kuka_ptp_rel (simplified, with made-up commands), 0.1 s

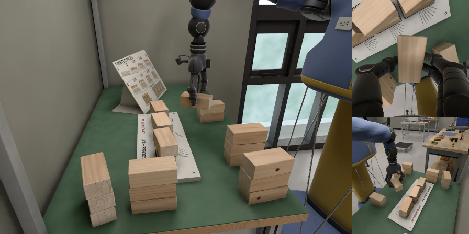R joints 113 44 -120 125 -71 6 -64, 614 -236 174, -1 -1 -100, -62 -78 2, 55, tips 0 -39 176, 15 38 178, -15 39 178. Torso joints 645. Base. Camera 961 539 486, -29 -86 -43, -95 32 0

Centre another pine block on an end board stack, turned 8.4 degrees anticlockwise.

PTP_REL {A1 -0.45, A2 -1.91, A3 0.64, A4 -2.27, A5 0.00, A6 0.83, A7 3.59}
GRIP(39.8)
